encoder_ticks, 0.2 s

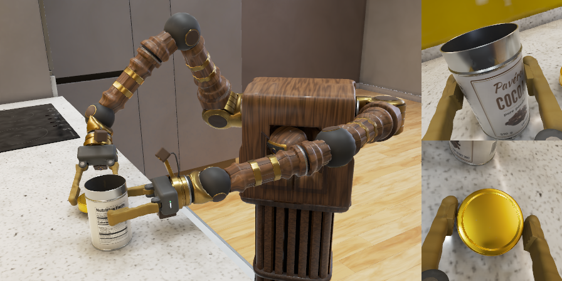R joints 148 5 -38 107 89 -50 61, 530 -404 32, 69 25 -68, 35 -94 0, 84. L joints 94 -19 76 41 137 -7 -33, 631 -304 75, 57 -82 -4, -82 -57 0, 75. Torso joints 263. Camera 1283 90 467, -90 -26 -34, -27 96 -3
3728,2104,1621,3268,3056,1480,2745,84,3113,1828,2910,2510,3604,1969,1672,75,263

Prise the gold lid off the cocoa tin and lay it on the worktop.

3711,2114,1631,3271,3074,1489,2724,69,3109,1826,2913,2505,3601,1974,1672,59,263
